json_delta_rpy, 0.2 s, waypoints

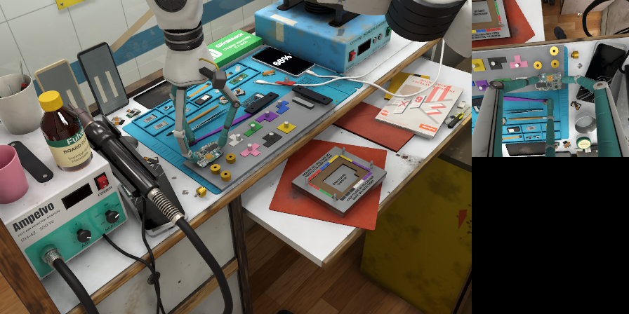R 764 122 822, 0 0 -100, 57 82 0, 56, tips 0 -35 200, 30 17 200, -30 17 200. Base. Camera 235 498 1339, 57 -49 -65, -70 -71 -8

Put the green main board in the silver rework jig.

{"arm": {"position": {"x": 0.8, "y": -0.6, "z": -11.0}, "rotation": {"roll": 0.1, "pitch": -0.4, "yaw": 0.0}, "thumb": {"thumb_x": 0.0, "thumb_y": -0.2, "thumb_z": -0.2}, "index": {"index_x": -0.2, "index_y": -0.1, "index_z": 0.2}, "middle": {"middle_x": 0.2, "middle_y": -0.1, "middle_z": 0.2}}, "base": {"forward": -0.3, "left": -0.1, "turn_left": 0.0}}
